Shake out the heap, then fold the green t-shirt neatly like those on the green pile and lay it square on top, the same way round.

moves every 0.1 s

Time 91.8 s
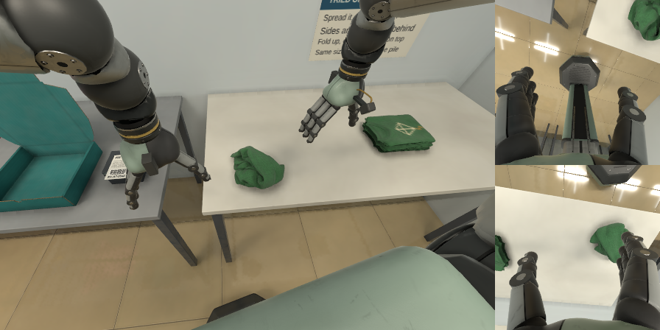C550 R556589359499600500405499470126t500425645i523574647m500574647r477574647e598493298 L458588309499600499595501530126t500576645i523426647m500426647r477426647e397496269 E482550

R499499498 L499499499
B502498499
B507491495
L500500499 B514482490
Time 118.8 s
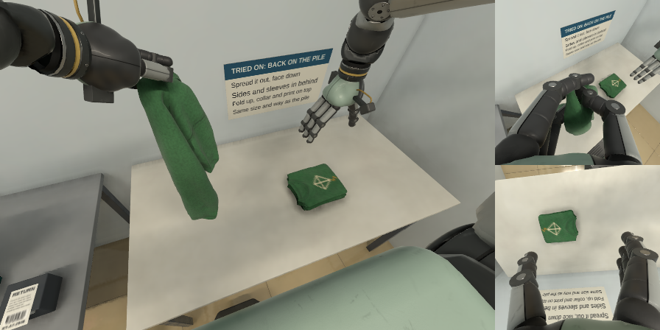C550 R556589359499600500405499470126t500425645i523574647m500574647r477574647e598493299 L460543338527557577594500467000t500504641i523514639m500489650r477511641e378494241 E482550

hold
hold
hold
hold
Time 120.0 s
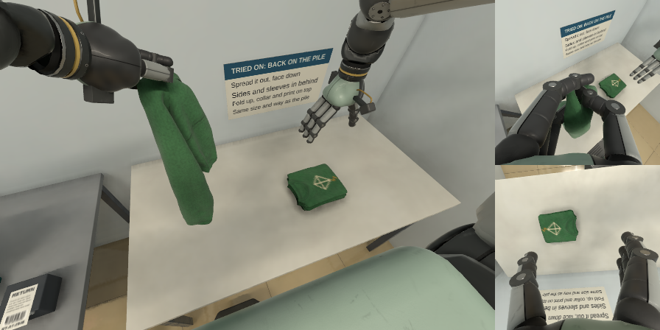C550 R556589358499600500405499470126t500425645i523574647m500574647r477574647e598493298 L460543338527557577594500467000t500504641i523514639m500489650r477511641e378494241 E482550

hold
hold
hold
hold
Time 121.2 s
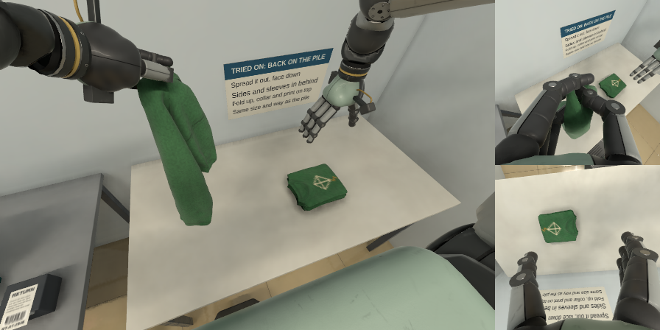C550 R556589359499600500405499470126t500425645i523574647m500574647r477574647e598493298 L460543338527557577594500467000t500504641i523514639m500489650r477511641e378494240 E482550

hold
hold
hold
hold
hold
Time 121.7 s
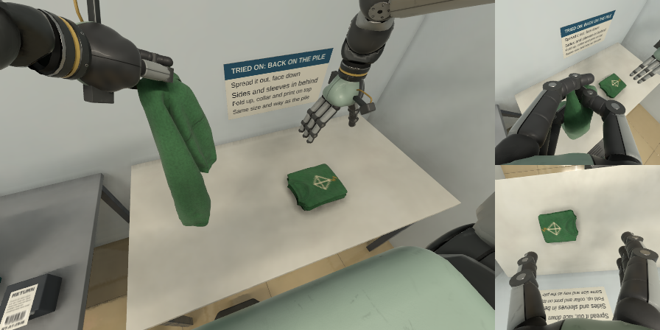C550 R556589358499600500405499470126t500425645i523574647m500574647r477574647e598493298 L460543338527557577594500467000t500504641i523514639m500489650r477510641e378494240 E482550

hold
R501499499
R502498499500500501500
R505496499500501502500
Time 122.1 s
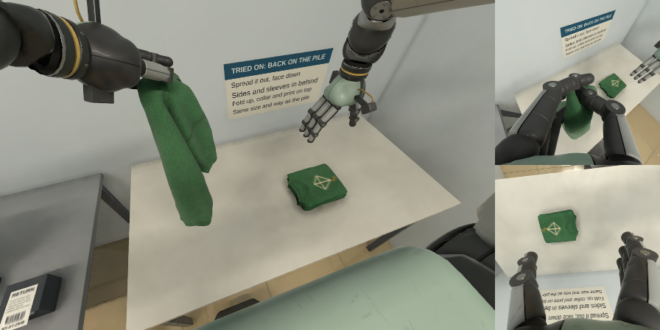C550 R557588359498600500405498470126t500425645i523574647m500574647r477574647e599493298 L460543338527557577594500467000t500504641i523514639m500489650r477511641e378494240 E482550

R508495500500502504500
R510495501501502505500e510503492
R512494501501502506500e511502490
R514493500500502507500e514505490
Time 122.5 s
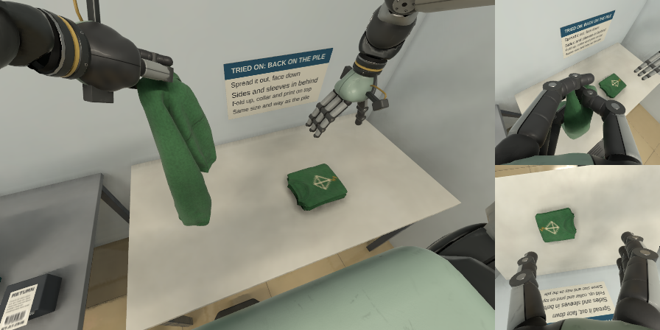C550 R562586360490599501404491473126t500425645i523574647m500574647r477574647e604494294 L460543338528557577594500467000t500504641i523514639m500489650r477510641e378494240 E482550

R516493500501502509500e518509489
R517494501501501510500e519510487
R517494501501501511500e520512486
R517495500501501512500e522515485
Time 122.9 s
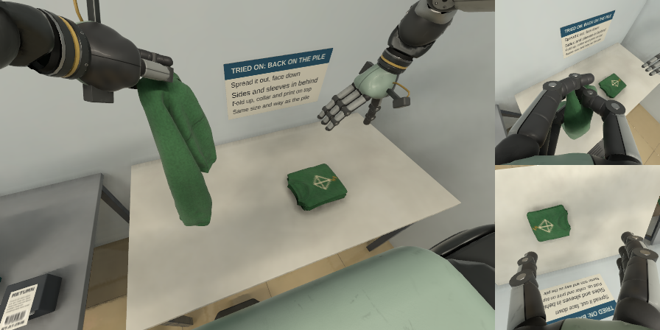C550 R569584361474597503406476475126t500425645i523574647m500574647r477574647e613499287 L460543338528557577594500467000t500504641i523514639m500489650r477510641e378494240 E482550

R516496500502501514500e523519485
R515498499503500515500e524523485
R513500499503499516500e523525486
R510502500503498517500e521528488
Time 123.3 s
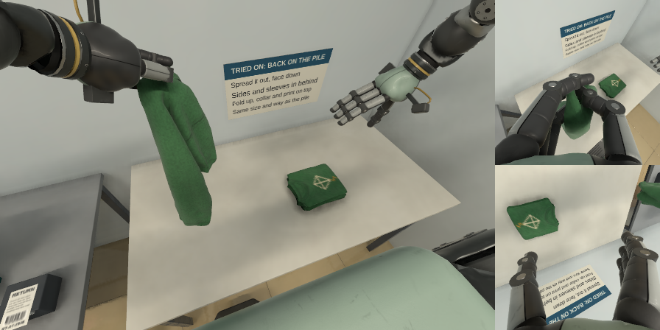C550 R575583361452588507415456473126t500425645i523574647m500574647r477574647e623509280 L460543338528557577594500467000t500504641i523514639m500489650r477510641e377494241 E482550

R506504500504497519500e520533491
R501505501505496519500
R496506501506494519500
R491507502507493519500
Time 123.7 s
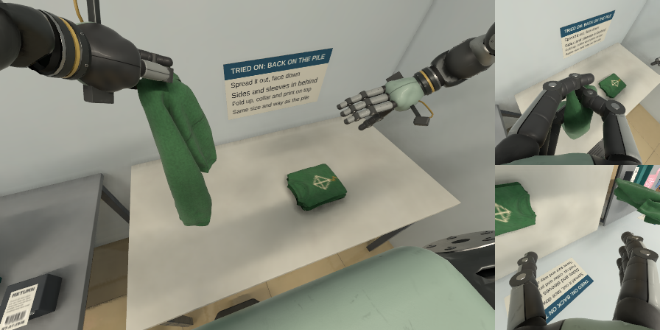C550 R575585362432573509430438464126t500425645i523574647m500574647r477574647e631524276 L460543338528557577594500467000t500504641i523514639m500489650r477510641e377494241 E482550

R486507503507492520500e510543505
R481507504508491520500e506545510
R475506504509490520500e501542513
R469505505510489519500e498540518
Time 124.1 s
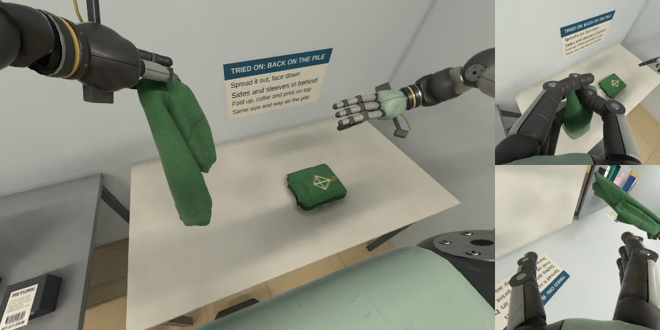C550 R567588365413548506456427448126t500425645i523574647m500574647r477574647e634542279 L460543338527557577594500467000t500504641i523514639m500489650r477510641e377494241 E482550

R465502505510488518500
R462499505511487517500
R459497504511487517500e486528529
R455495503512487516500e484521529
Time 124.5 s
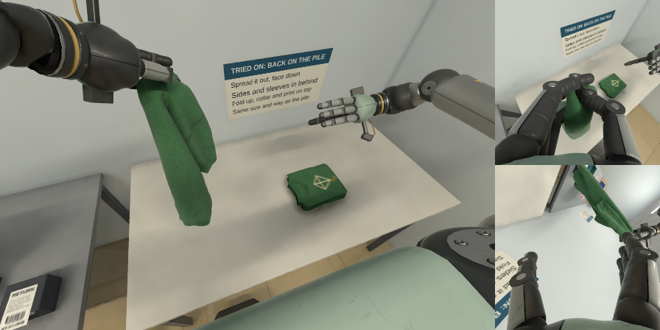C550 R549588368403521491492431428126t500425645i523574647m500574647r477574647e629556290 L460543338527557577594500467000t500504641i523514639m500489650r477510641e377494240 E482550

R454490502513487514500e481517531
R455489500512486513500e476513533
R454487499513486512500e474508534
R456485499513487511500e473503533
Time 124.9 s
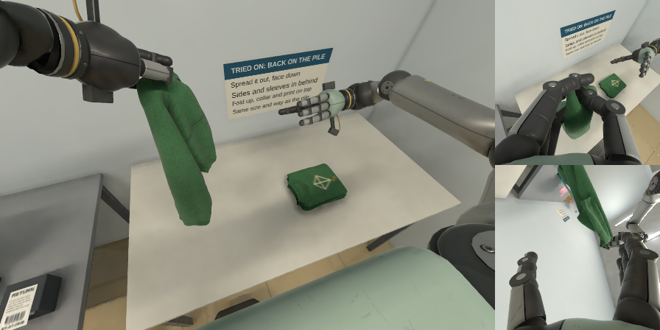C550 R529583368404506473520447418126t500425645i523574647m500574647r477574647e620561304 L460543338527557577594500467000t500504641i523514639m500489650r477510641e377494240 E482550

R458485497513487509500e472498531
R460483495513487508500e471493530
R463483494513488507500e472490527
R466483493512488506500
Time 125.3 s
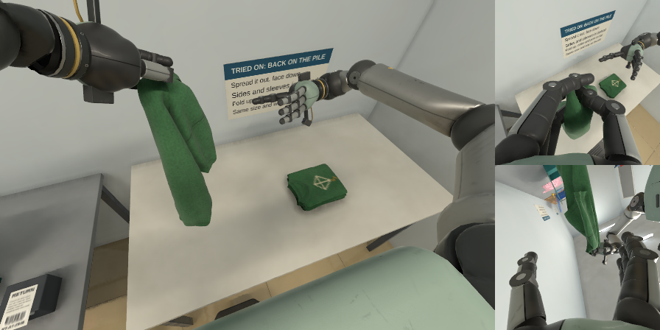C550 R513576367410502456541467415126t500425645i523574647m500574647r477574647e609559316 L460543337527557577594500467000t500504641i523514639m500489650r477510641e378494240 E482550

R470484492512489505500
R473483492512490504500
R477485493511491503500
R479486493510491502500
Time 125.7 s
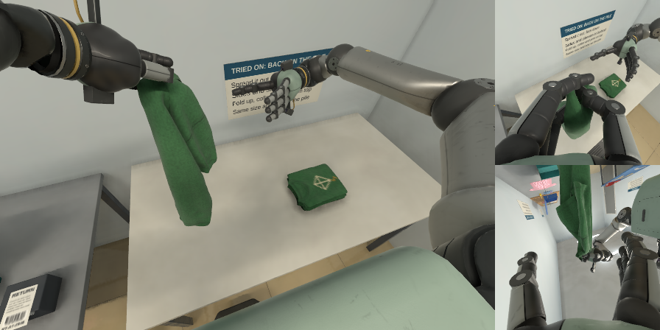C550 R502570364418506443556484418126t500425645i523574647m500574647r477574647e599552324 L461543337527557577594500467000t500504641i523514639m500489650r477510641e378494240 E482550

R482487494509492502500
R485488494508493502500
R488489494507494501500
R490491495506495501500
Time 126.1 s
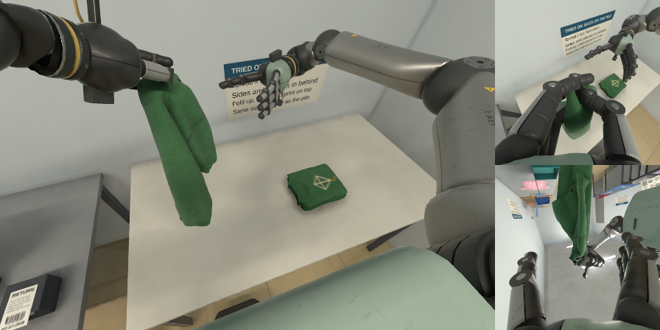C550 R496565362424512436564495423126t500425645i523574647m500574647r477574647e592544328 L461543337527557577594500467000t500504641i523514639m500489650r477510641e378494240 E482550

R492492495505496501500
R494494496504497500500
R496496497503498500500
R498497498
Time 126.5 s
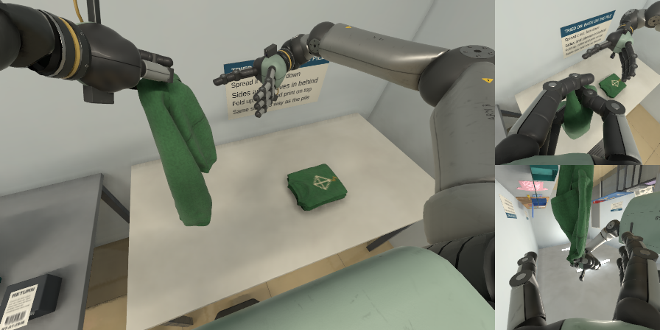C550 R494563362427515433567499426126t500425645i523574647m500574647r477574647e589541329 L461543337527557577594500467000t500504641i523514639m500489650r477510641e378494240 E482550

hold
hold
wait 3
R500499496
hold
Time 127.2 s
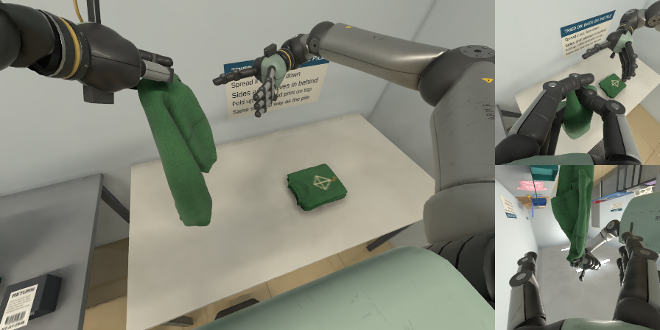C550 R494563361427515433567499426126t500425645i523574647m500574647r477574647e589541329 L461543337527557577594500467000t500504641i523514639m500489650r477510641e378494240 E482550

hold
hold
R497499496t500504500i500496500m500496500r500496500
R494499493t500507500i500493500m500493500r500493500
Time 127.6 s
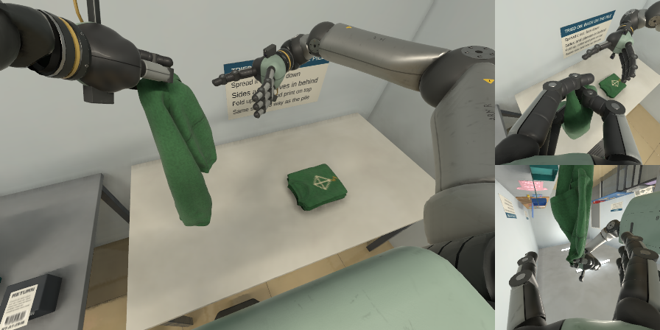C550 R493563360427515433567499426126t500426645i523572647m500572647r477572647e589541329 L460543337527557577594500467000t500504641i523514639m500489650r477510641e378494240 E482550

R491500489t500510500i500490500m500490500r500490500
R488500486501500500500t500510500i500490500m500490500r500490500
R487501485t500509500i500489500m500489500r500489500
R488500486t500508500i500489500m500489500r500489500
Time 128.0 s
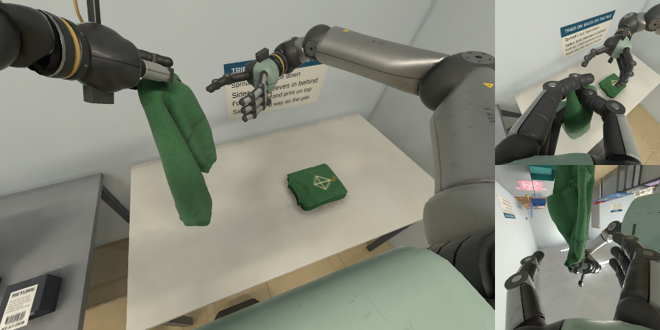C550 R488564355427515433567500426103t500438646i523559647m500559647r477559647e590543329 L461543337527557577594500467000t500504641i523514639m500489650r477510641e378494240 E482550

R488501487t500506500i500489500m500489500r500489500
R488501486t500506499i500489499m500489499r500489499
R487501486t500506499i500489499m500489499r500489499
R487501486t500508499i500489500m500489500r500489500
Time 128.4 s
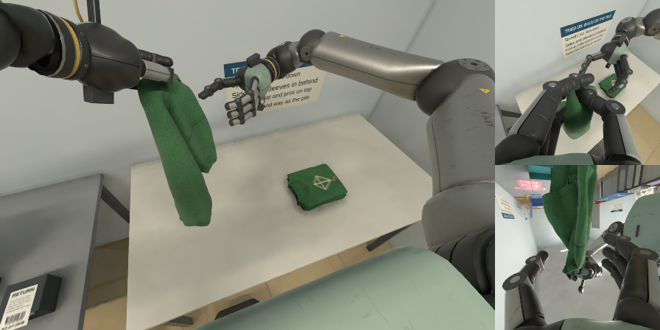C550 R482565350427515433567500426084t500444645i523546646m500546646r477546646e590546329 L460543337527557577594500467000t500504641i523514639m500489650r477510641e378494240 E482550

R487500486t500509499i500489500m500489500r500489500
R488500486t500510500i500489501m500489501r500489501
R488501486t500510500i500495500m500495500r500495500
R487501485t500510500i500495500m500495500r500495500
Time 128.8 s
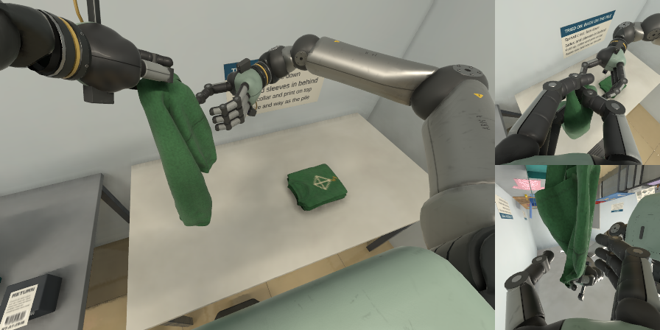C550 R477565346427515433567500426065t500453645i523536647m500536647r477536647e590548329 L461543337527557577594500467000t500504641i523514639m500489650r477510641e378494240 E482550

R488501486t500510500
R488500487t500510500
R490501489t500507499i500495499m500495499r500495499
R493500491t500501500i500499500m500499500r500499500
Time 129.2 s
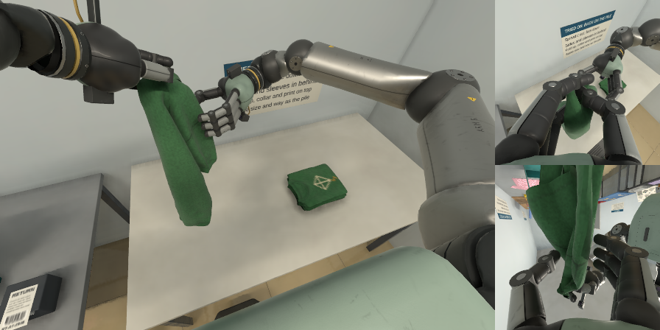C550 R472566340427515434567499426051t500464645i523532646m500532646r477532646e589550330 L461543337527557577594500467000t500504641i523514639m500489650r477510641e378494240 E482550

R497499495t500502500
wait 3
Rt500501500
Rt500503500i500497500m500497500r500497500
Rt500505500i500495500m500495500r500495500
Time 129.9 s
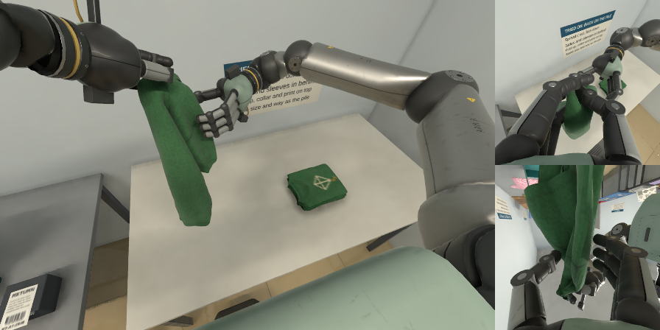C550 R471566340427515434567500426048t500466645i523532647m500532647r477532647e589551330 L461543337527557577594500467000t500504641i523514639m500489650r477510641e378494240 E482550

hold
Rt500505500i500495500m500495500r500495500
Rt500505500i500495500m500495500r500495500
Rt500505500i500495500m500495500r500495500
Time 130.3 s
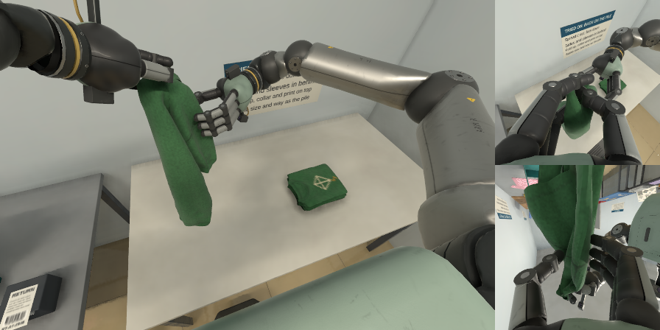C550 R471566340427515434567500426037t500471645i523526647m500526647r477526647e589551330 L461543337527557577594500467000t500504641i523514639m500489650r477511641e378494240 E482550

Rt500505500i500495500m500495500r500495500
Rt500505500i500495500m500495500r500495500
Rt500505500i500495500m500495500r500495500
Rt500505500i500495500m500495500r500495500
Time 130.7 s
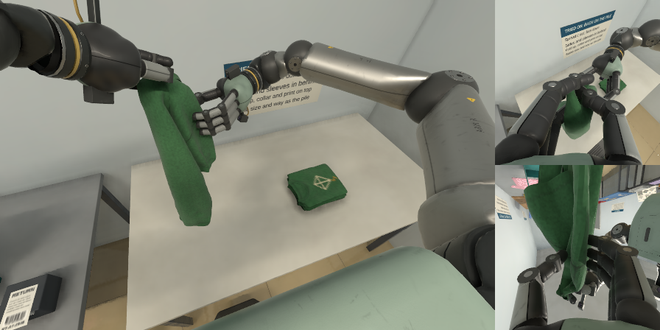C550 R471566340427515434567500426028t500475645i523521647m500521647r477521647e589551330 L461543337527557577594500467000t500504641i523514639m500489650r477511641e378494240 E482550

Rt500505500i500495500m500495500r500495500
Rt500505500i500495500m500495500r500495500
Rt500505500i500495500m500495500r500495500
Rt500505500i500495500m500495500r500495500
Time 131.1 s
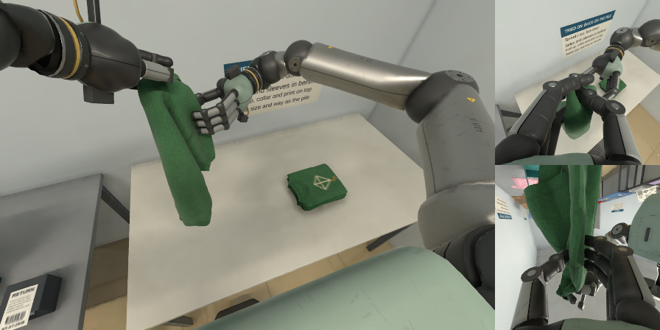C550 R471566340427515434567500426017t500481645i523515647m500515647r477515647e589551330 L461543337527557577594500467000t500504641i523514639m500489650r477511641e378494240 E482550

Rt500505500i500495500m500495500r500495500
Rt500505500i500495500m500495500r500495500
Rt500505500i500495500m500495500r500495500
Rt500505500i500495500m500495500r500495500
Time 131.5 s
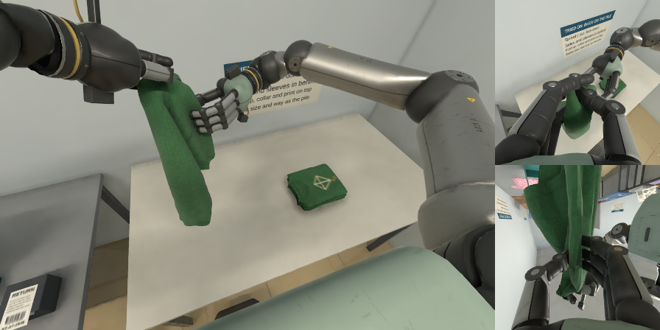C550 R471566340427515434567500426005t500487645i523509647m500509647r477509647e589551330 L461543337527557577594500467000t500504641i523514639m500489650r477511641e378494240 E482550

Rt500505500i500495500m500495500r500495500
Rt500505500i500495500m500495500r500495500
Rt500505500i500495500m500494500r500495500
Rt500506500i500494500m500493500r500494500
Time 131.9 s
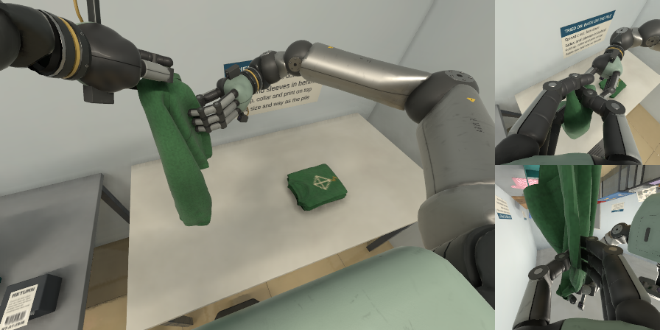C550 R471566340427515434567500426001t500489646i523505647m500507648r477505647e589551330 L461543337527557577594500467000t500504641i523514639m500489650r477511641e378494240 E482550

Rt500507500m500493499
Rt500513494i500494497m500490495r500494497
Rt500525487i500488494m500483492r500488494
Rt500533478i500485491m500477488r500484491
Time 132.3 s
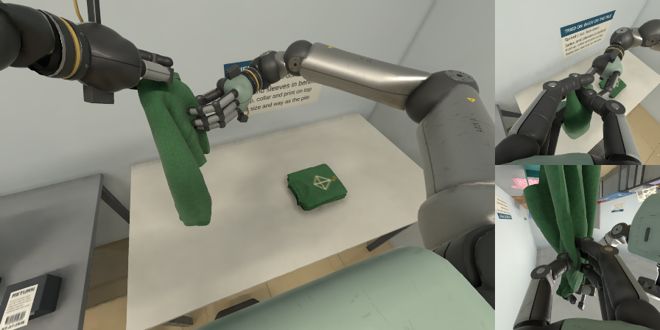C550 R471566340427515434567500426000t500491646i523497645m500509649r477498645e589551330 L461543337527557577594500467000t500504641i523514639m500489650r477510641e378494240 E482550

Rt500531480i500488494
Rr500490495
Rt500525483i500498499r500493496
Rt500524484r500494497
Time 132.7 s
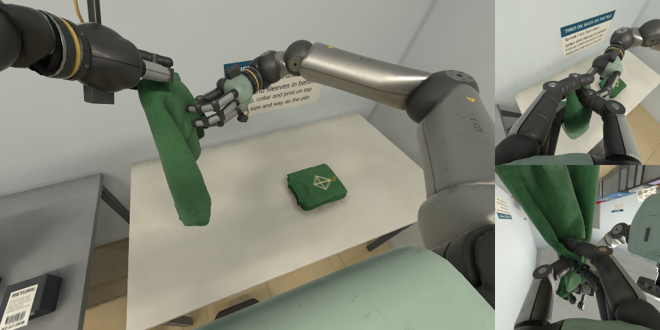C550 R471566340427515433567500426000t500497643i523486639m500512650r477491642e589551330 L461543337527557577594500467000t500504641i523514639m500489650r477510641e378494240 E482550

R500500498
hold
hold
R501499499
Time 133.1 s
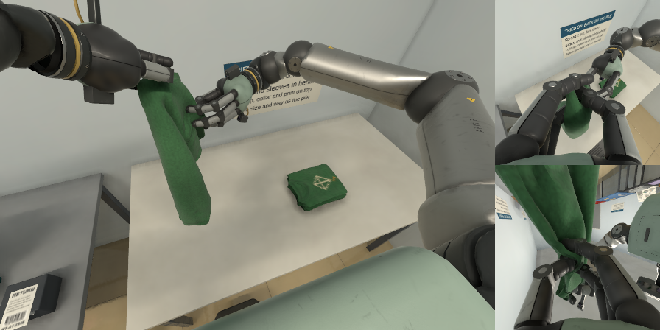C550 R471566340427515433567500426000t500497643i523487639m500512650r477492643e589551330 L461543337527557577594500467000t500504641i523514639m500489650r477510641e378494240 E482550

R503496499502502498500
R505492500503504495500
R508487500505506492500
R510484500506508490500
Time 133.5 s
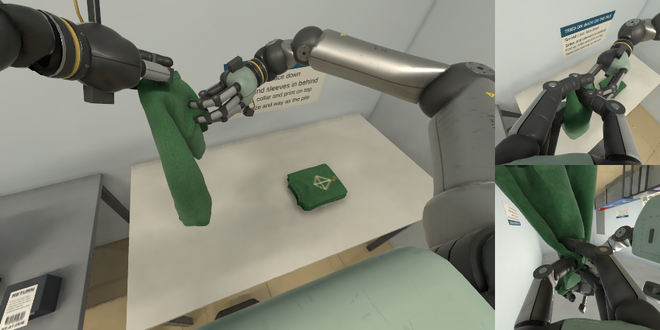C550 R474562340424525440562498422000t500498643i523487639m500513650r477490642e592547328 L461543337527557577594500467000t500504641i523514639m500489650r477510641e378494240 E482550

R511482501507509489500
R511482501507509489500m500471487
R510483502507509489500
R510483502507509489500
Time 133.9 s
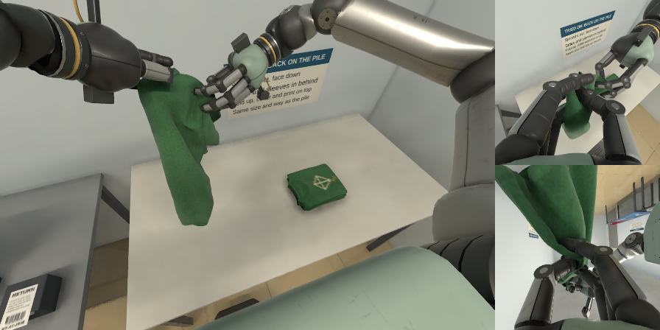C550 R478556342422540452552497414000t500500642i523487639m500513651r477489641e597537324 L460543337527557578594500467000t500504641i523514639m500489650r477510641e378494240 E482550

R510482502507509489500
R510483501507508489500
R510483501507508489500
R509483500507509489500
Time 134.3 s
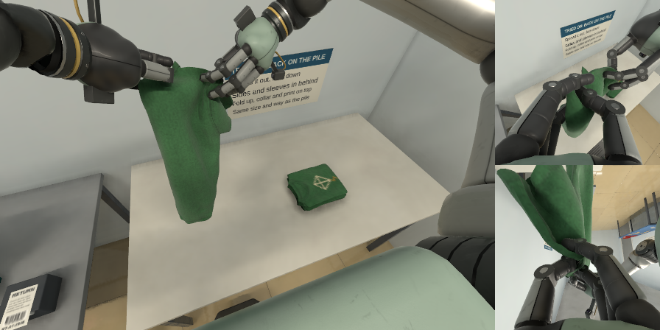C550 R483549344426559469538499407000t500500642i523487639m500514651r477489641e599527321 L461543338528557577594500467000t500504641i523514639m500489650r477510641e378494240 E482550

R507486500505508491500
R505490500504505494500
R503494500502502496500t500520486
R502497500
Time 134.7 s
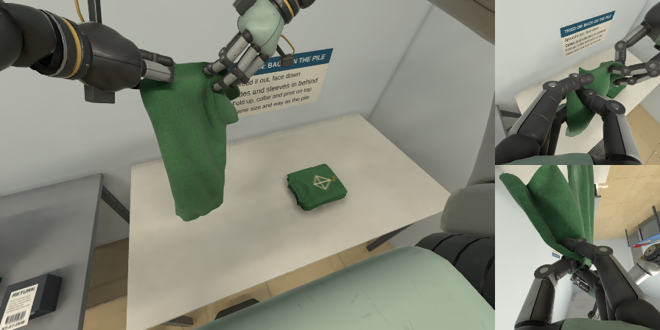C550 R485545344429566476532500405000t500501642i523487639m500514651r477490642e598521319 L461543338528557578594500467000t500504641i523514639m500489650r477510641e378494241 E482550

hold
hold
hold
hold
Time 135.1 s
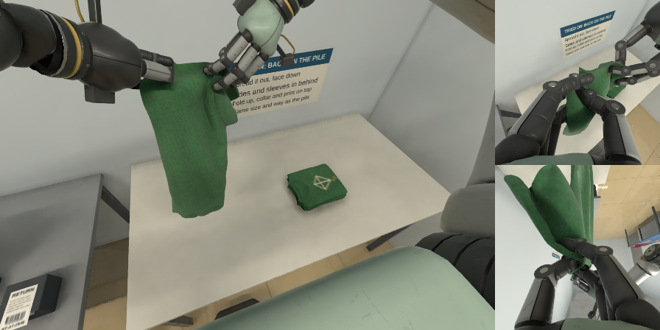C550 R485546344429567476532500405000t500501642i523487639m500514651r477490642e598521319 L461543338528557577594500467000t500504641i523514639m500489650r477510641e378494241 E482550

hold
hold
hold
hold
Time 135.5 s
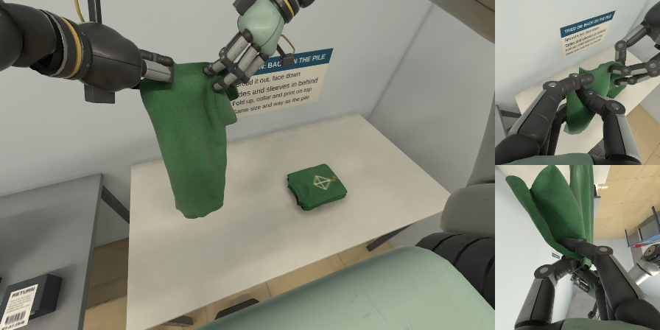C550 R485545344430567476532500405000t500501642i523487639m500514651r477490642e598521319 L461543338528557578594500467000t500504641i523514639m500489650r477510641e378494241 E482550

hold
hold
hold
hold
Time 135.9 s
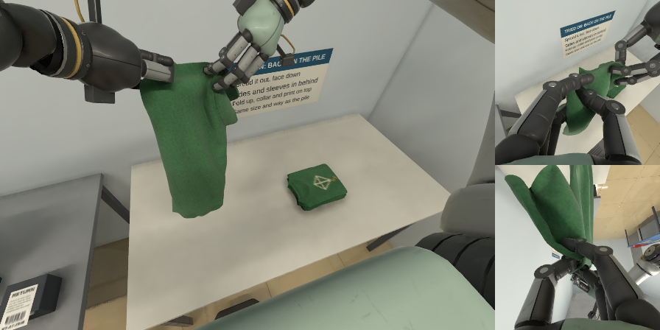C550 R485545344430567476532500405000t500501642i523487639m500514651r477490642e598521319 L461543338528557578594500467000t500504641i523514639m500489650r477510641e378494241 E482550

hold
hold
hold
hold
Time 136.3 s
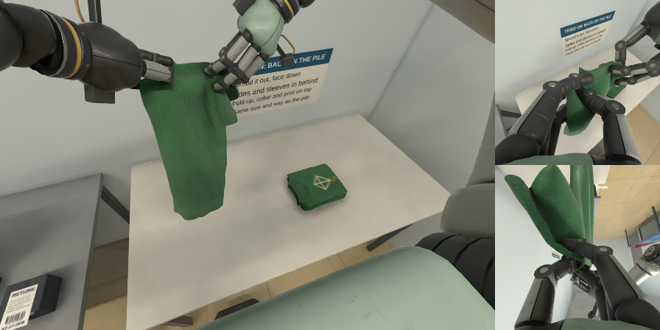C550 R485545344430567476532500405000t500501642i523487639m500514651r477490642e598521319 L461543338528557578594500467000t500504641i523514639m500489650r477510641e378494241 E482550

hold
hold
hold
hold
hold
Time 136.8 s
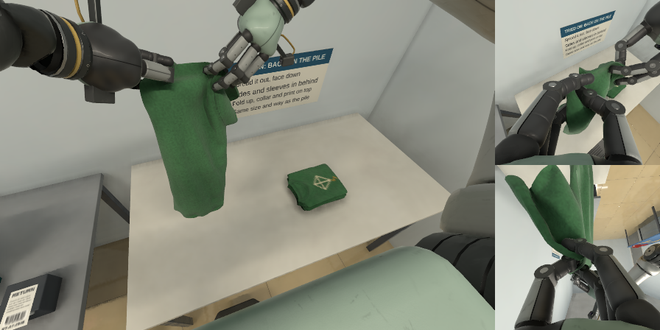C550 R485545344430567476532500405000t500501642i523487639m500514651r477490642e598521319 L461543338528557578594500467000t500504641i523514639m500489650r477510641e378494241 E482550

hold
hold
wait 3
Li500499500
Lt500490494i500491504m500518491r500495501
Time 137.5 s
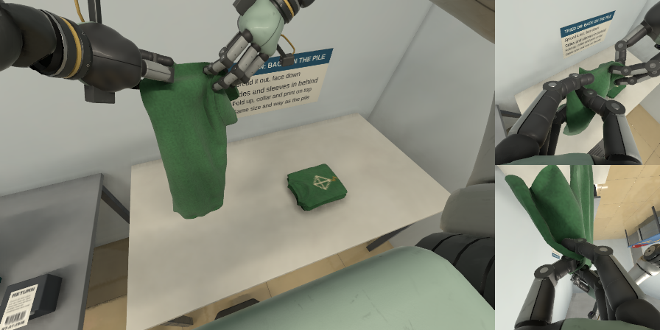C550 R485545344430567476532500405000t500501642i523487639m500514651r477490642e598521319 L461543338528557578594500467000t500504641i523514639m500489650r477510641e378494241 E482550

Lt500511502i500476507m500496497r500479505
Lt500529503i500455507m500484497r500458505
Lt500532504i500462504m500477497
Lt500532502m500478498r500472501
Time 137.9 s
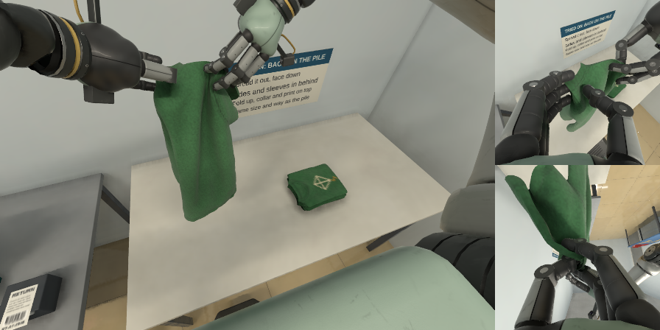C550 R485545344429567476532500405000t500501642i523487639m500514651r477487640e598521319 L460543337527557577594500467026t500522644i523480647m500479648r477479647e378494240 E482550

Rr500499499 Lt500517501i500485500m500485499r500484500
Lt500507500m500493499r500492500
Lr500496500
Lr500499500
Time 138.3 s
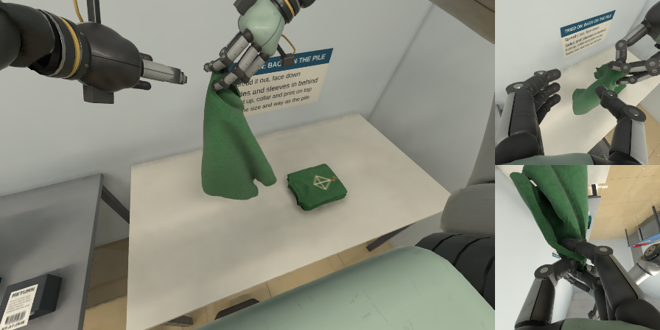C550 R485545344429566476532500405000t500502641i523487639m500514651r477486639e598521319 L460543337527557577594500467056t500538645i523466647m500464646r477465647e378494240 E482550

hold
hold
hold
hold
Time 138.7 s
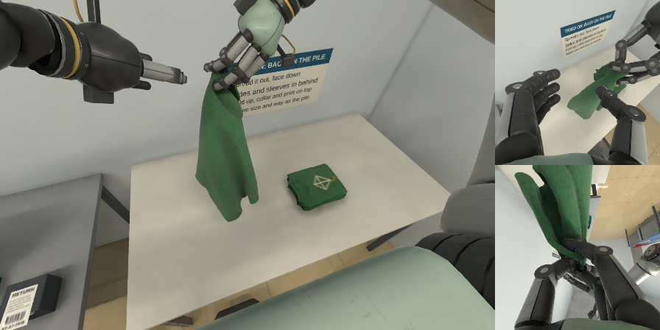C550 R485545344429566476532500405000t500501642i523487639m500514651r477486639e598521319 L460543337528557577594500467056t500538645i523465647m500464646r477464647e378494240 E482550

Rt500520486 L500500499
L500500500
hold
hold
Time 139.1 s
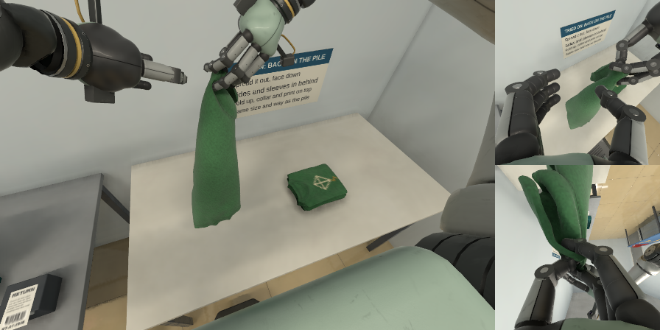C550 R485545344429566476532500405000t500502642i523487639m500514651r477486639e598521319 L460543338527557577594500467056t500538645i523465647m500464646r477464647e378494241 E482550

hold
R500498498 L495498493498499497500
R500497498 L490496487496497494500
R499495498 L483494479494496491500
